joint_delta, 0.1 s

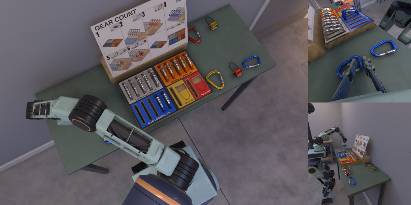R joints -31 60 14 74 -33 91 162, 438 195 25, -21 -68 -70, -96 28 1, 24. Torso joints 354. Base. Camera 30 93 1143, 28 -15 -95, -47 -88 0

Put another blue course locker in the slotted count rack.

R500500500500500500500476 B500500500
